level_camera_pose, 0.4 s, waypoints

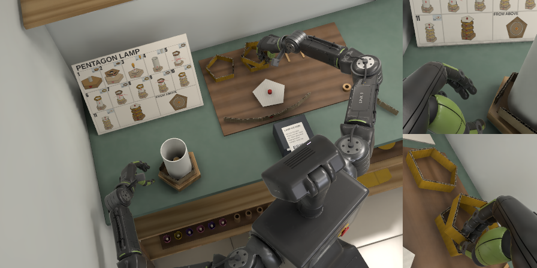R 89 1682 1189, -6 100 6, -78 -9 62, 0, tips 16 39 124, 23 56 125, 7 53 125, -9 40 60, -21 40 54. L -346 1674 717, 51 82 26, 47 -1 -89, 39, tips 15 -20 124, 24 -73 126, 6 -74 125, -10 -40 66, -21 -39 59. Base. Camera 1740, -8 88 46, 100 9 0
R522921547494600506422491562000t500500500i500500500m500500500r500500500l500500500 L414918429551582526547499411039t500500500i500500500m500500500r500500500l500500500 B500500500

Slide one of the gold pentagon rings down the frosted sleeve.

R522918546494600506422491563000t500508497i499496499m499496497r500501497l500501498 L414917429552581527547499412063t500518500i500482500m500483500r500500499
